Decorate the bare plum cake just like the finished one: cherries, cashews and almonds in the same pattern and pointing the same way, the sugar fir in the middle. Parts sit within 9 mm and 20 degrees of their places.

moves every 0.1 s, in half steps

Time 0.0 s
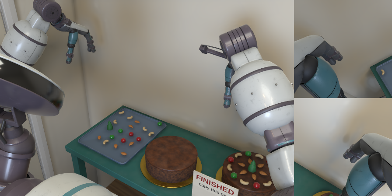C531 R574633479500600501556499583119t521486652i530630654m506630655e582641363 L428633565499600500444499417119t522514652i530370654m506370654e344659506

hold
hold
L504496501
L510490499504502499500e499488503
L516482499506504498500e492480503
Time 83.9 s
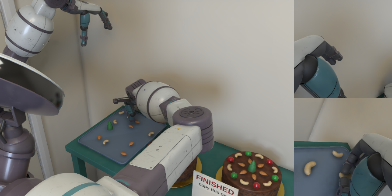C531 R479715565499600505480495598000t524543633i528570635m509553585e534638435 L448610562512598518436521426119t522514652i530370654m506370654e352647511

R518458477500490500500m500501497
R534452457500484500500e554472460
R551452438501480502500m500502498e572476444
R559458425501476502500e577484434
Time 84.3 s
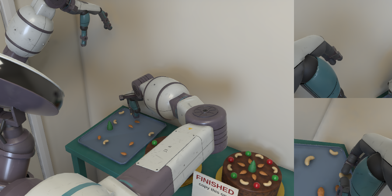C531 R484706558499600505471495596000t524543633i528570635m509554582e544633428 L448610562512598518436521426119t522514652i530370654m506370654e352647511

R565466419498476501500e576492425
R564472417498476501500e571500425
R564478417496476501500e566506422
R566480416496476501500e561508420
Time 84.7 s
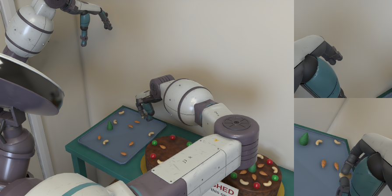C531 R499698539498600505453494588000t524543633i528570635m509556580e560632411 L448610562512598518436521426119t522514652i530370654m506370654e352647511

R566480416499476503500e556510422
R566484416498476501500e551512421
R566484416496476501500e544512426
R566486414496476501500e540512425
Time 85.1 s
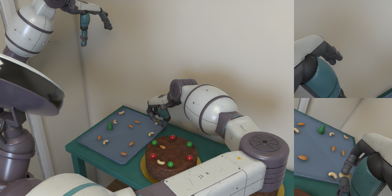C531 R511695523498600505440494580000t524543633i528570635m509556580e571634394 L448610562512598518436521426119t522514652i530370654m506370654e352647511

R566488416498474501500e537512422
R566492414498474501500e532514426
R568494413496476501500e528512427
R568496415496476501500e524510428
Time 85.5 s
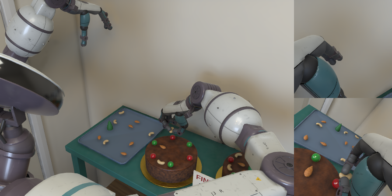C531 R525692505497600505426494568000t524543633i528570635m509556580e578637377 L448610562512598518436521426119t522514652i530370654m506370654e352647511

R568502413496476501500e521510432
R564504417498476501500e518510435
R554514431498480501500e512512449
R540520450498484501500e507510466
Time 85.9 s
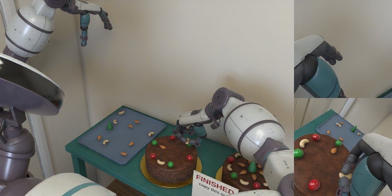C531 R540693485496600504415494553000t524543633i528570635m509556580e582639363 L448610562512598518436521426119t522514652i530370654m506370654e352647511

R523516473
hold
hold
hold
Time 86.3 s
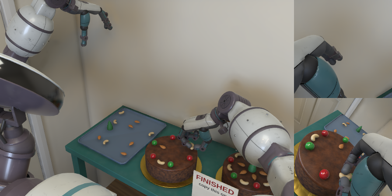C531 R543695482495600503413494549000t524543633i528570635m509556580e583640361 L448610562512598518436521426119t522514652i530370654m506370654e352647511

hold
hold
R501500497
hold
